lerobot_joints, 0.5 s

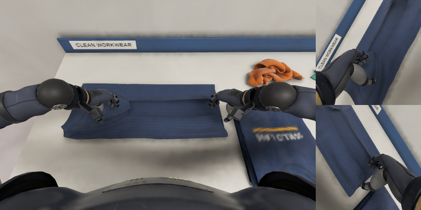R joints 76 79 -100 136 51 -51 40, 374 -242 878, -11 -5 -99, 87 48 -12, 59, tips 15 10 125, 21 84 125, 4 84 125, -12 85 122, -28 87 110. L joints 45 67 -64 139 50 -69 40, 366 190 890, -14 7 -99, -85 51 15, 60, tips 15 -10 125, 21 -84 125, 4 -85 126, -13 -85 121, -28 -87 110. Torso joints 692. Base. Head 0 60. Camera 116 0 1387, 50 0 -87, 0 -100 0
{"right_j1.pos": 75.6, "right_j2.pos": 79.0, "right_j3.pos": -100.2, "right_j4.pos": 136.5, "right_j5.pos": 51.1, "right_j6.pos": -50.7, "right_j7.pos": 40.5, "right_grip.pos": 62, "right_thumb_x.pos": 15.2, "right_thumb_y.pos": 9.6, "right_thumb_z.pos": 124.6, "right_index_x.pos": 21.0, "right_index_y.pos": 83.8, "right_index_z.pos": 125.4, "right_middle_x.pos": 3.8, "right_middle_y.pos": 84.4, "right_middle_z.pos": 125.5, "right_ring_x.pos": -12.4, "right_ring_y.pos": 85.0, "right_ring_z.pos": 121.9, "right_little_x.pos": -28.0, "right_little_y.pos": 86.6, "right_little_z.pos": 109.6, "left_j1.pos": 45.4, "left_j2.pos": 67.5, "left_j3.pos": -64.3, "left_j4.pos": 139.4, "left_j5.pos": 50.3, "left_j6.pos": -68.7, "left_j7.pos": 40.1, "left_grip.pos": 62, "left_thumb_x.pos": 14.8, "left_thumb_y.pos": -9.5, "left_thumb_z.pos": 124.8, "left_index_x.pos": 21.2, "left_index_y.pos": -84.4, "left_index_z.pos": 125.5, "left_middle_x.pos": 3.8, "left_middle_y.pos": -84.5, "left_middle_z.pos": 125.6, "left_ring_x.pos": -12.5, "left_ring_y.pos": -84.9, "left_ring_z.pos": 121.5, "left_little_x.pos": -27.9, "left_little_y.pos": -87.0, "left_little_z.pos": 109.6, "t1.pos": 692.3, "forward.pos": 0.0, "left.pos": 0.0, "turn_left.pos": 0.0, "pan.pos": 0.0, "tilt.pos": 60.2}

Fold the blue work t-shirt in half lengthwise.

{"right_j1.pos": 76.0, "right_j2.pos": 86.7, "right_j3.pos": -100.6, "right_j4.pos": 137.4, "right_j5.pos": 65.0, "right_j6.pos": -40.4, "right_j7.pos": 11.0, "right_grip.pos": 62, "right_thumb_x.pos": 15.5, "right_thumb_y.pos": 9.7, "right_thumb_z.pos": 124.5, "right_index_x.pos": 20.9, "right_index_y.pos": 83.9, "right_index_z.pos": 125.4, "right_middle_x.pos": 3.8, "right_middle_y.pos": 83.9, "right_middle_z.pos": 125.6, "right_ring_x.pos": -12.4, "right_ring_y.pos": 85.3, "right_ring_z.pos": 121.9, "right_little_x.pos": -27.9, "right_little_y.pos": 86.6, "right_little_z.pos": 109.6, "left_j1.pos": 48.9, "left_j2.pos": 61.7, "left_j3.pos": -63.7, "left_j4.pos": 135.0, "left_j5.pos": 55.1, "left_j6.pos": -64.2, "left_j7.pos": 27.3, "left_grip.pos": 63, "left_thumb_x.pos": 14.6, "left_thumb_y.pos": -9.3, "left_thumb_z.pos": 124.8, "left_index_x.pos": 21.2, "left_index_y.pos": -84.5, "left_index_z.pos": 125.5, "left_middle_x.pos": 3.8, "left_middle_y.pos": -84.7, "left_middle_z.pos": 125.6, "left_ring_x.pos": -12.5, "left_ring_y.pos": -85.1, "left_ring_z.pos": 121.5, "left_little_x.pos": -27.9, "left_little_y.pos": -87.0, "left_little_z.pos": 109.6, "t1.pos": 692.3, "forward.pos": 0.0, "left.pos": 0.0, "turn_left.pos": 0.0, "pan.pos": -0.1, "tilt.pos": 60.2}
